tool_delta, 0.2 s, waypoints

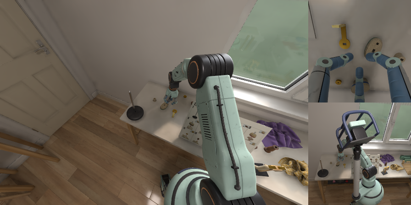R 134 680 540, 0 100 0, -63 0 78, 32, tips 0 -24 147, 21 12 147, -21 12 147. Base. Camera 790, 0 79 61, 100 0 0

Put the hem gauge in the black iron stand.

R508482500500500533501t500500500i500500500m500500500 B500500500
